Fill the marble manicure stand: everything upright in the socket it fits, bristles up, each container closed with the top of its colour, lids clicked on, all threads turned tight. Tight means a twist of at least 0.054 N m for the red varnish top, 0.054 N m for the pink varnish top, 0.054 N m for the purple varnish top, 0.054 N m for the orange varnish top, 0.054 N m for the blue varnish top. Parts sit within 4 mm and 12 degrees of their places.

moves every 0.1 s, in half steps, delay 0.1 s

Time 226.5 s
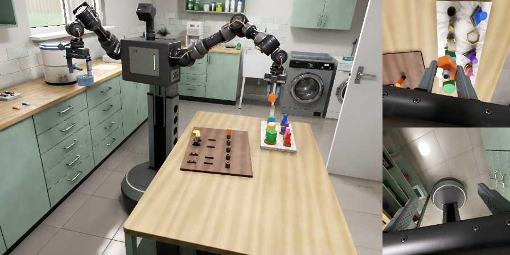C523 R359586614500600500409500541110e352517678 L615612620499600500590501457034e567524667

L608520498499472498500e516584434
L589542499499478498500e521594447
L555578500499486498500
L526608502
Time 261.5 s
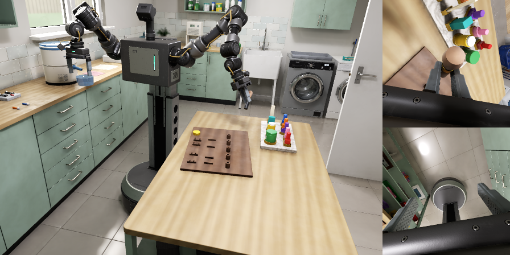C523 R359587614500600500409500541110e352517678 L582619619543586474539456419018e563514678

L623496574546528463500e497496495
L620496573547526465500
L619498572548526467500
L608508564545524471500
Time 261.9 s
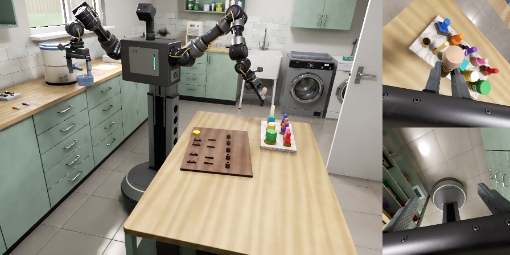C523 R359587614500600500409500542110e352517678 L605618633560580490515477404019e562514678

L593524557540520473500
L561560537527512483500
L531588519513506491500
L512590505
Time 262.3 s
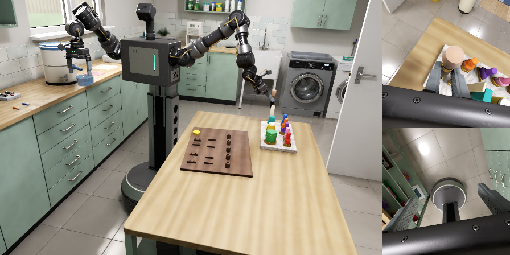C523 R359587614500600500409500541110e352517678 L621626643570572500502499400019e566520673

L504568503
L500534500502500499500
L496512502
hold
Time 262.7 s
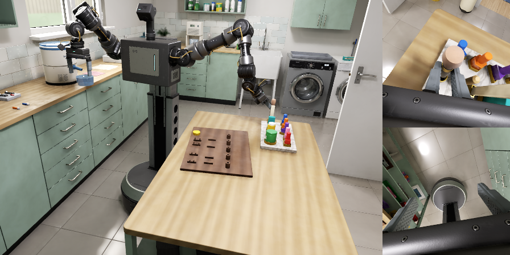C523 R359587614500600500409500541110e352517678 L622638643571571501501500400019e571530667

hold
hold
L500504500
L498508501499500498500
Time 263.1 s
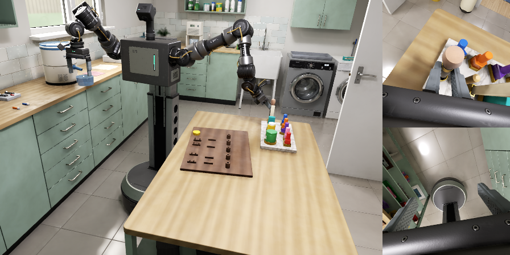C523 R359587614500600500409500542110e352517678 L622638643571571501501500400019e571531667

L498514501
L497520499
L497526499
L498532501
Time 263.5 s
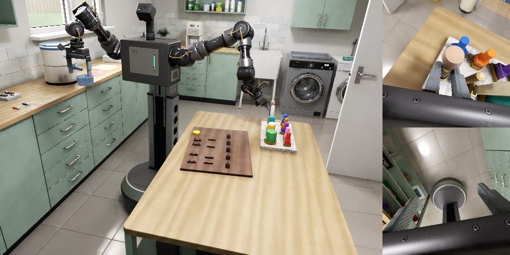C523 R359587614500600500409500542110e352517678 L621641643571570501501500400019e572533666

L501534502
L500532500
L499524498
L498514501
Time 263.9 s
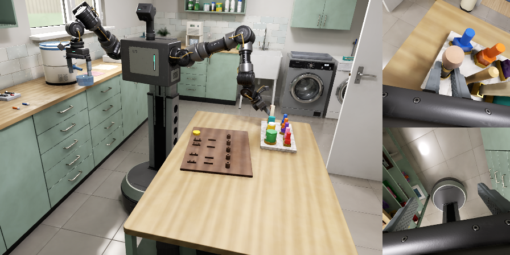C523 R359587614500600500409500541110e352517678 L622647643571570501501500400019e574538663

L498506501
hold
hold
hold
L500500500500500500514
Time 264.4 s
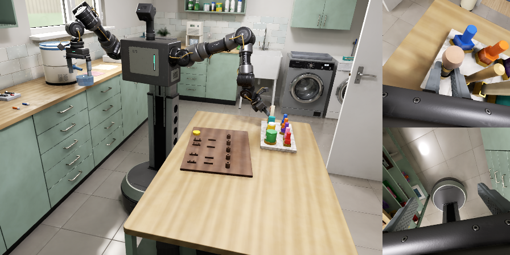C523 R359587614500600500409500542110e352517678 L621649643571570501501500400019e575540663

hold
hold
hold
L496494500
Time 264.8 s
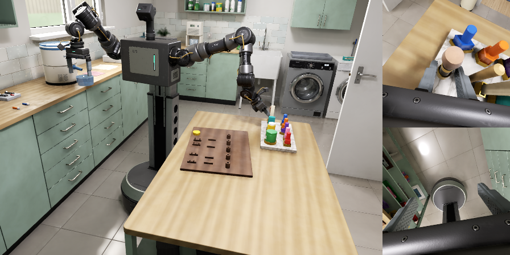C523 R359587614500600500409500542110e352517678 L621649643571570501501500400033e575540663

L488486500
L477474499
L460462497
L437462489501500506500
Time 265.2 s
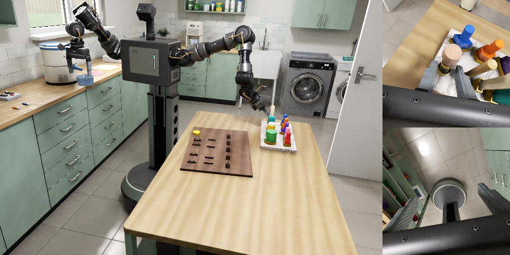C523 R359587614500600500409500541110e352517678 L618645643571570501501500400033e574538663

L411474476501502515500
L390490462503502521520
L377500454503504526500
L370506450504504528500
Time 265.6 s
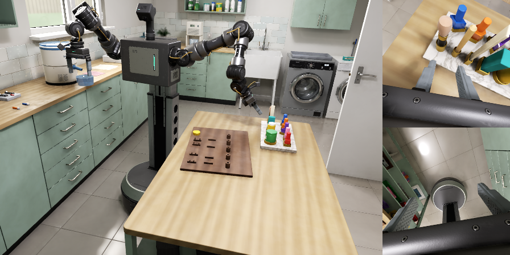C523 R359587614500600500409500542110e352517678 L600641637564577500500501400045e571533662

L367506449503504530500
L368506451503504530500
L366504450501504531500e490516465
L366504450501504531500e474504453
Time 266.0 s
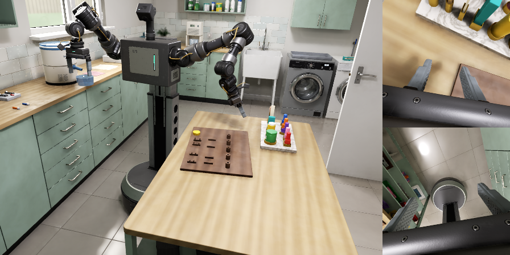C523 R359587614500600500409500541110e352517678 L575642628548588500496502400053e570535657

L365504449503504530500e466496446
L365506449503504530500e465502444
L363506450501504531500
L366512450501504531500
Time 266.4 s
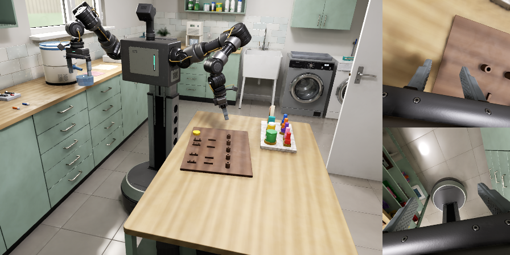C523 R359587614500600500409500542110e352517678 L549642618530595500493503400053e564535647

L371526452500504530500
L377540454500504530500
L381550453499504528500
L396550459500504525500
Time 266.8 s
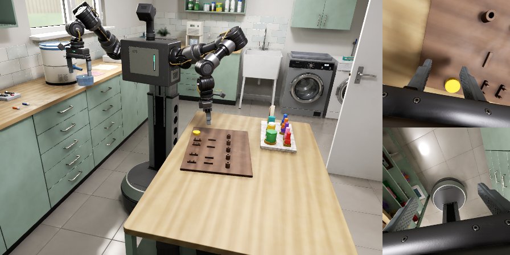C523 R359587614500600500409500541110e352517678 L524648609512599500490502401053e557539635

L420540471499502519500
L451524481499500514500
L477510492
hold
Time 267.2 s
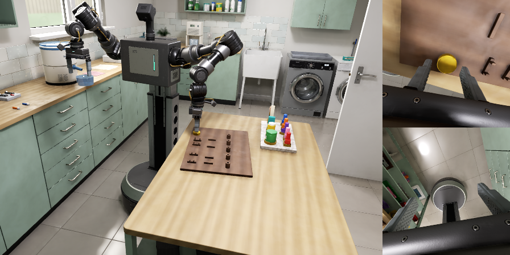C523 R359587614500600500409500541110e352517678 L510655604501600500489501401053e550543626

hold
hold
L500508500
L502514499
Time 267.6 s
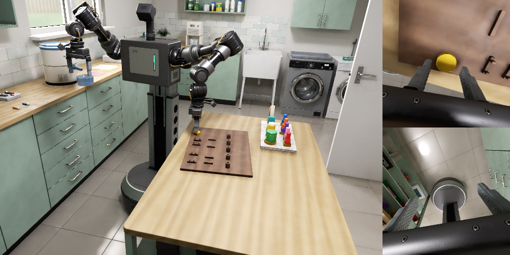C523 R359587614500600500409500541110e352517678 L510655603500600500489500401053e550544626

L503524501
L500528500
L501524502
L500514500
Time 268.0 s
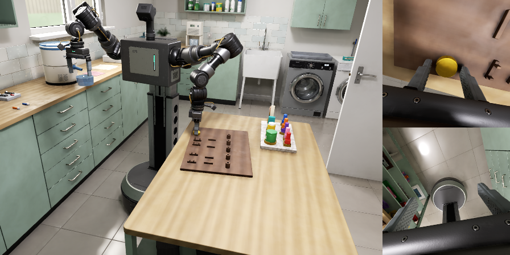C523 R359587614500600500409500542110e352517678 L510659604500600500489500401053e550546625

hold
L498502501
hold
L500500500500500500460
L500500500500500500460
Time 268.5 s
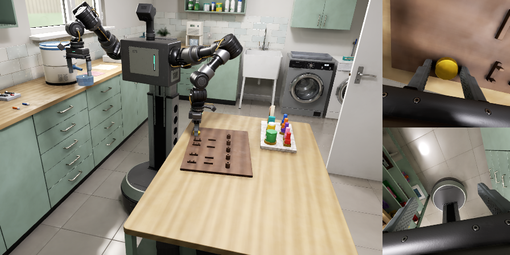C523 R359587614500600500409500542110e352517678 L510661604500600500489500401053e549548624

L500500500500500500460
L500500500500500500460
L500500500500500500490
L500500500500500500490
L500500500500500500490
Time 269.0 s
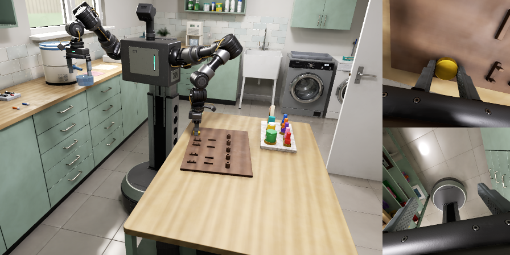C523 R359587614500600500409500541110e352517678 L510661603500600500489500401039e549548624

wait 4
L501490502
L507476501
L529460498
L557452496499498498500
L588448495
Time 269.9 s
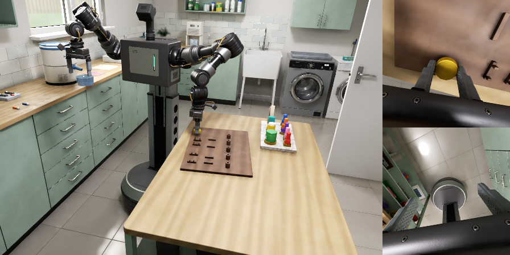C523 R359587614500600500409500541110e352517678 L512657603500600500489500401039e552546627

L610450492500496500500e572498581
L621452493502496499500e566500583
L623452492501494497500e547488573
L620450494
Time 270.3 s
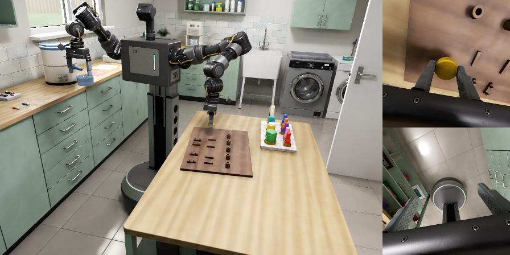C523 R359586614500600500409500541110e352517678 L532647602499600500491500400039e566545642

L623450492501496497500
L626458493499496498500
L629468491499494498500
L629482491500494500500
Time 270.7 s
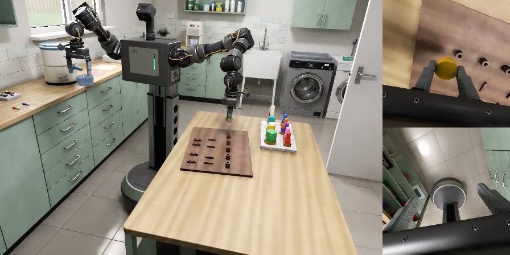C523 R359587614500600500409500542110e352517678 L555638600500600500494500400039e571541654

L631492490502494499500
L632498491
L632500491499496498500
L629500491499494498500
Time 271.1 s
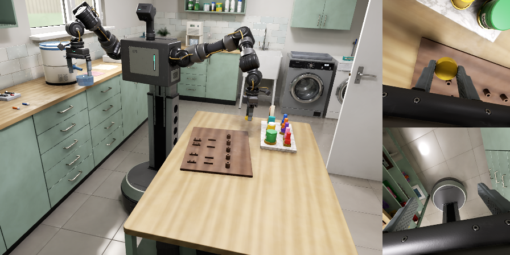C523 R359587614500600500409500542110e352517678 L581636598499600501497501400038e571541655

L623500492
L598500492
L568500495498498496500
L534500495
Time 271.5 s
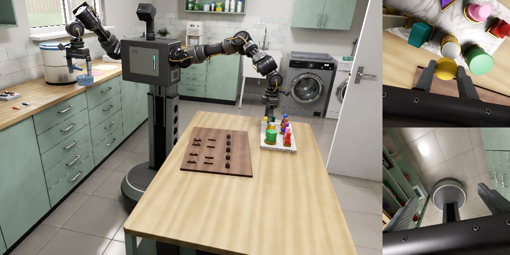C523 R359586614500600500409500541110e352517678 L605636597499600500500500400038e570546648

L512500500
hold
hold
hold
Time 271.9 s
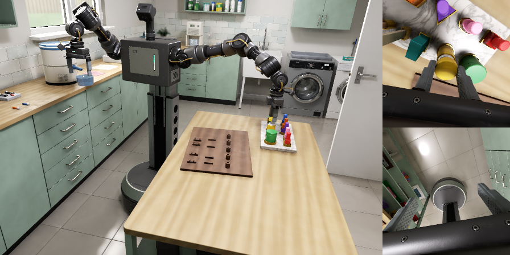C523 R359587614500600500409500541110e352517678 L609636597500600499501499400038e569548646

L500504500
L500508500
L499512503
L499516503
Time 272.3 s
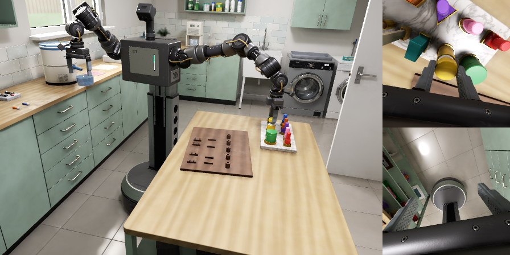C523 R359587614500600500409500542110e352517678 L609637597500600500501500400038e569548646

L500518500
L500518500
L500514500
L498510501
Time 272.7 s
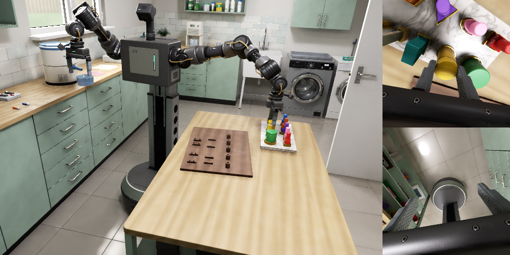C523 R359587614500600500409500541110e352517678 L609640597500600500501500400038e570550646

L500504500
hold
hold
hold
L500504500
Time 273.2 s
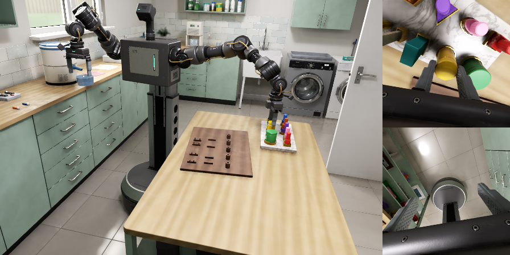C523 R359587614500600500409500541110e352517678 L609641597500600500501500400038e570551646

L500508500
L500512500
L500518500
L500520500
L500520500
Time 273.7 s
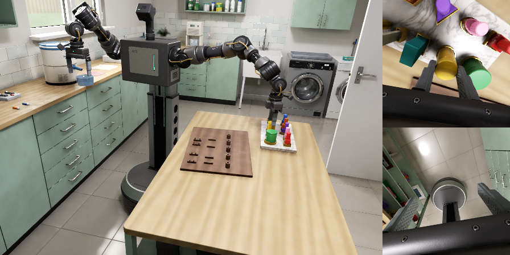C523 R359587614500600500409500541110e352517678 L609641597501600499501499400038e570551646

hold
hold
L501518502
L501512502
L501504502
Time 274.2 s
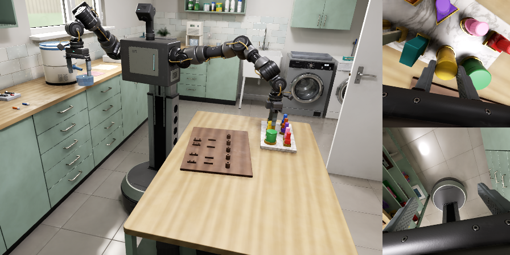C523 R359587614500600500409500541110e352517678 L609641597501600499501499400038e570552646

L501496502
L500490500
L500488500
L498488501
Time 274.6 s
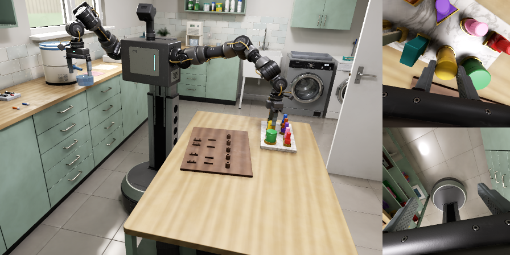C523 R359587614500600500409500541110e352517678 L609640597500600500501500400038e570551646

L498494501
hold
hold
hold
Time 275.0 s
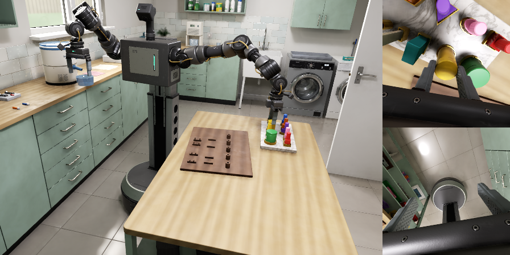C523 R359586614500600500409500542110e352517678 L609639597500600500501500400038e570550646

hold
hold
L498500501
L500502500
L500506500
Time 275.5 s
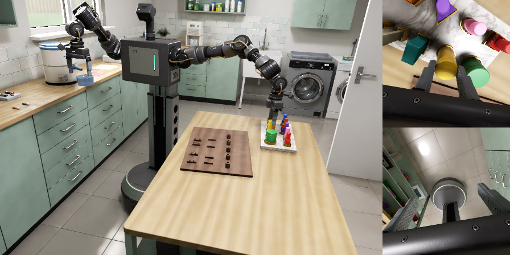C523 R359587614500600500409500541110e352517678 L609640597500600500501500400038e570550646

L500506500
L498506501
L498504501
hold
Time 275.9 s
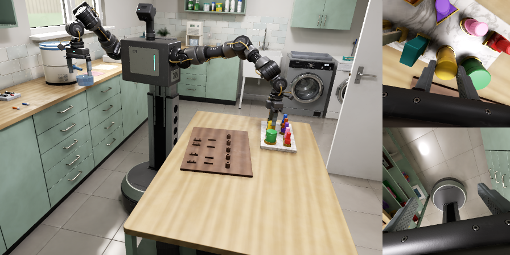C523 R359587614500600500409500541110e352517678 L609641597500600500501500400038e570551646

hold
L500500500501500502500
hold
hold
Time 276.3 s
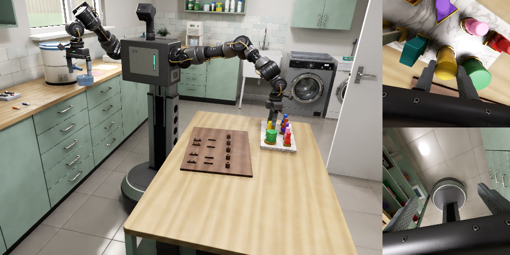C523 R359587614500600500409500541110e352517678 L609641597500600500501500400038e570551646

hold
L499500503500500500514
hold
hold
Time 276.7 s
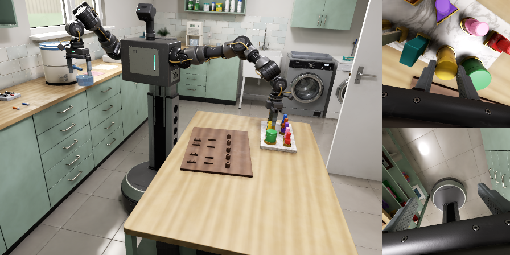C523 R359587614500600500409500542110e352517678 L609641597500600500501500400039e570551646

L500500500
hold
hold
L500494500
L500484500
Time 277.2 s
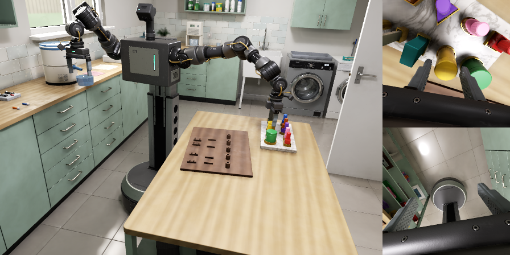C523 R359587614500600500409500542110e352517678 L609641597500600500501500400052e570551646

L495466503
L485444510
L475422521500500500540
L464406534500500500540
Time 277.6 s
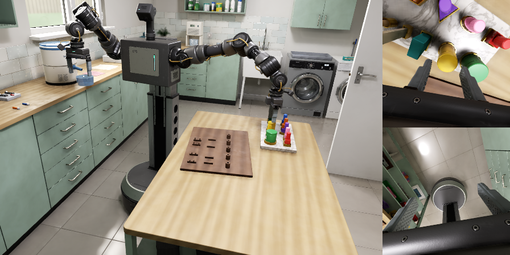C523 R359587614500600500409500541110e352517678 L608634598500600500501500400052e570547647

L452402542500500500540
L445410549500500500540
L438430554503500501537e492432573
L432456560503500501500e498448576
